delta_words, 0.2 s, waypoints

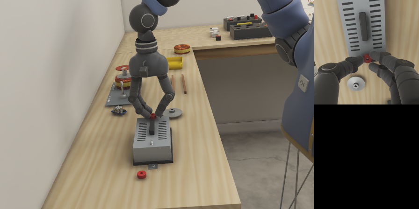R -50 414 910, 0 100 -1, -98 0 19, 11, tips 0 -18 177, 15 16 178, -15 16 178. Camera 494, -4 40 92, 100 9 0

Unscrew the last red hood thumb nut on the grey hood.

R left 1 up 2 cw 21 open 10t500494500i500506500m500506500
